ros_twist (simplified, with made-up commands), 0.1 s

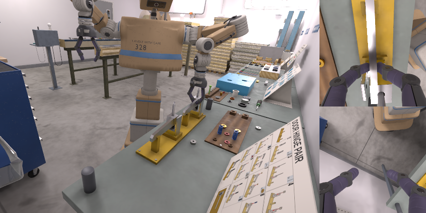R 357 -291 1147, 0 0 -100, 12 99 0, 50, tips 0 -33 146, 0 33 147. L 323 282 944, -2 2 -100, -58 -82 0, 6, tips 0 12 145, 0 -10 146. Base. Camera 1216 63 1311, -91 2 -42, -2 100 8

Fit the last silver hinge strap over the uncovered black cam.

right_twist: {linear: {x: 0.000, y: 0.000, z: 0.000}, angular: {x: 0.00, y: 0.00, z: 0.00}}
right_gripper: {position: 0.050}
right_thumb: {thumb_x: 0.000, thumb_y: 0.000, thumb_z: 0.000}
right_index: {index_x: 0.000, index_y: 0.000, index_z: 0.000}
left_twist: {linear: {x: 0.001, y: 0.003, z: -0.021}, angular: {x: 0.00, y: 0.00, z: 0.00}}
left_gripper: {position: 0.000}
left_thumb: {thumb_x: 0.000, thumb_y: 0.000, thumb_z: 0.000}
left_index: {index_x: 0.000, index_y: 0.000, index_z: 0.000}
cmd_vel: {linear: {x: 0.000, y: 0.000}, angular: {z: 0.00}}
